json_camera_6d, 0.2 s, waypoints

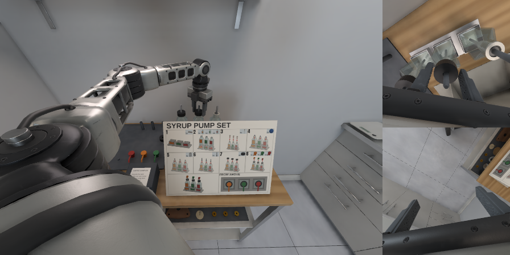R 434 116 34, 0 77 64, -71 -45 54, 110. L 39 -81 650, 0 77 64, 76 41 -50, 50. Base. Head 44 40. Camera 543, 0 -77 -64
{"right": {"position": [0.434, 0.116, 0.034], "rotation": [-0.701, 0.455, -0.549, -0.713, -0.446, 0.541], "gripper": 0.110}, "left": {"position": [0.039, -0.081, 0.650], "rotation": [0.650, -0.488, 0.583, 0.760, 0.413, -0.502], "gripper": 0.050}, "base": [0.000, 0.000, 0.000], "head": [0.776, 0.690]}

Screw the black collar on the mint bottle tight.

{"right": {"position": [0.434, 0.116, 0.034], "rotation": [-0.701, 0.455, -0.549, -0.713, -0.446, 0.541], "gripper": 0.110}, "left": {"position": [0.039, -0.082, 0.650], "rotation": [0.623, -0.502, 0.600, 0.782, 0.396, -0.481], "gripper": 0.056}, "base": [0.000, 0.000, 0.000], "head": [0.773, 0.690]}
